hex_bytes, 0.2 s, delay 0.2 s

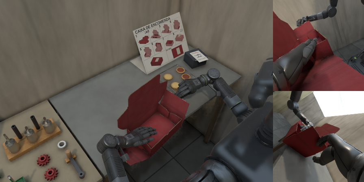R 231 889 839, -72 67 -14, -52 -67 -53, 44, tips 15 17 124, 24 76 125, 6 77 125, -10 40 66, -21 39 60. L 29 990 588, 39 92 7, -70 35 -62, 28, tips 49 -106 74, 27 -143 96, 4 -153 102, -17 -145 97, -40 -123 85. Base. Camera 1838, 0 71 71, 100 0 0

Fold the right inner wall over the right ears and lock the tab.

82592588D8BF82578C7E280080080080180F80080080D8008008008008008008008028047FF800800800B36800800800800800800800800800800800800800800800800800800
